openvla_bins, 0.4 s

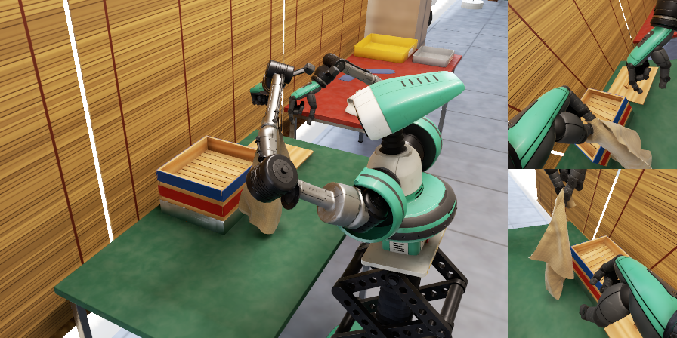R 159 -162 1700, -2 98 20, -100 -1 -6, 23, tips 15 20 124, 15 73 126, 7 44 74, -10 41 66, -22 39 59. L 51 -175 1550, 5 77 64, 39 58 -72, 0, tips 6 -48 121, 19 -42 122, 6 -45 62, -10 -43 56, -22 -42 51. Base. Camera 1095, -1 -86 -51

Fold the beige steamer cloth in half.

113 138 134 106 169 150 62 128 128 128 128 128 128 128 128 128 128 128 128 128 128 128 126 103 114 132 71 115 1 128 128 128 128 128 128 128 128 128 128 128 128 128 128 128 128 128 128
